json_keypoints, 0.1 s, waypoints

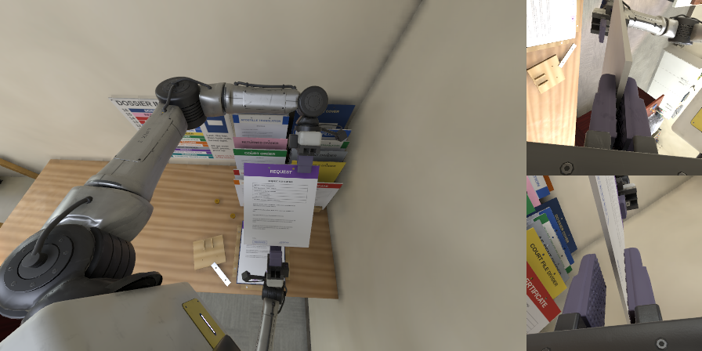R 275 47 306, 55 45 71, -54 -45 71, 20. L 477 127 513, -55 -45 -71, -54 -45 71, 4. Base. Head 42 62. Camera 208 43 949, 35 31 -88, 67 -74 0
{"right": {"points": [209.4, -7.3, 221.7, 285.9, 55.5, 292.3, 264.5, 37.7, 320.4]}, "left": {"points": [542.8, 181.0, 597.8, 470.5, 121.9, 521.4, 483.5, 132.6, 504.6]}, "base": [0.0, 0.0, 0.000], "head": [0.732, 1.081]}

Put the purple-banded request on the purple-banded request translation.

{"right": {"points": [213.2, -4.4, 229.4, 290.4, 59.1, 298.6, 269.2, 41.5, 327.1]}, "left": {"points": [542.4, 181.8, 599.1, 471.5, 123.4, 521.2, 482.4, 132.4, 507.1]}, "head": [0.723, 1.082]}
